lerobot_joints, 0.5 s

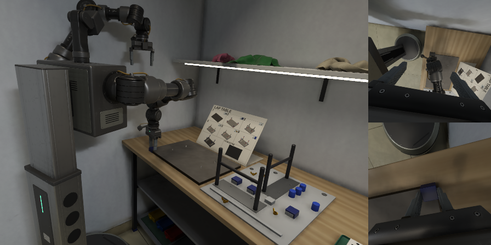R joints 88 8 -115 102 -66 -7 -157, 447 -76 30, 0 0 -100, 35 94 0, 37. L joints 152 -4 -119 80 -72 67 52, 450 20 528, 0 0 -100, 90 -43 0, 110. Torso joints 757. Base. Camera -543 -849 573, 83 47 -29, 51 -86 6
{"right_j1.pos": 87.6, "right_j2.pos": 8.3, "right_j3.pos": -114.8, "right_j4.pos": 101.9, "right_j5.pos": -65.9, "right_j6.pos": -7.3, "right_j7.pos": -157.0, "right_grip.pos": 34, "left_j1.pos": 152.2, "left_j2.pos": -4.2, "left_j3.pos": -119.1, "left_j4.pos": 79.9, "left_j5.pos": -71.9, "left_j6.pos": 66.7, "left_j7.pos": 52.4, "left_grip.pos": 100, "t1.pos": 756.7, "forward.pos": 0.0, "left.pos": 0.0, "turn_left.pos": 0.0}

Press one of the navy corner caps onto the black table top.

{"right_j1.pos": 86.7, "right_j2.pos": 8.1, "right_j3.pos": -115.3, "right_j4.pos": 100.5, "right_j5.pos": -65.2, "right_j6.pos": -7.7, "right_j7.pos": -158.2, "right_grip.pos": 25, "left_j1.pos": 152.0, "left_j2.pos": -4.6, "left_j3.pos": -119.9, "left_j4.pos": 79.1, "left_j5.pos": -71.7, "left_j6.pos": 67.1, "left_j7.pos": 51.7, "left_grip.pos": 100, "t1.pos": 755.9, "forward.pos": 0.0, "left.pos": 0.0, "turn_left.pos": 0.0}
